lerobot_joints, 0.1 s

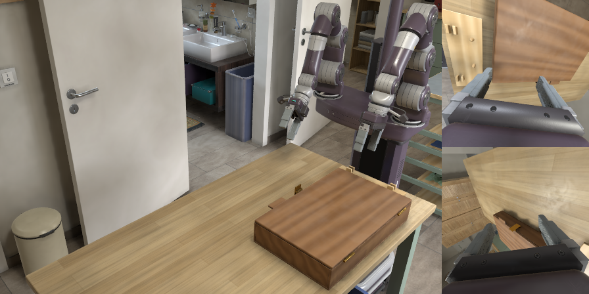R joints -13 -2 38 122 -2 -27 -86, 467 -91 200, 73 19 -66, -65 -11 -75, 94. L joints 4 9 1 130 4 21 -98, 418 210 229, 32 0 -95, 95 0 32, 94. Torso joints 777. Base. Camera 1702 842 953, -61 -64 -47, -73 69 0
{"right_j1.pos": -13.0, "right_j2.pos": -2.0, "right_j3.pos": 38.0, "right_j4.pos": 122.2, "right_j5.pos": -2.4, "right_j6.pos": -27.1, "right_j7.pos": -85.8, "right_grip.pos": 100, "left_j1.pos": 4.2, "left_j2.pos": 8.8, "left_j3.pos": 1.0, "left_j4.pos": 130.4, "left_j5.pos": 4.0, "left_j6.pos": 21.3, "left_j7.pos": -97.6, "left_grip.pos": 100, "t1.pos": 776.7, "forward.pos": 0.0, "left.pos": 0.0, "turn_left.pos": 0.0}

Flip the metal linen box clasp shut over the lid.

{"right_j1.pos": -12.9, "right_j2.pos": -2.2, "right_j3.pos": 37.9, "right_j4.pos": 122.3, "right_j5.pos": -2.4, "right_j6.pos": -27.0, "right_j7.pos": -85.8, "right_grip.pos": 100, "left_j1.pos": 4.2, "left_j2.pos": 8.9, "left_j3.pos": 1.0, "left_j4.pos": 130.3, "left_j5.pos": 4.0, "left_j6.pos": 21.3, "left_j7.pos": -97.6, "left_grip.pos": 100, "t1.pos": 776.7, "forward.pos": 0.0, "left.pos": 0.1, "turn_left.pos": 0.0}
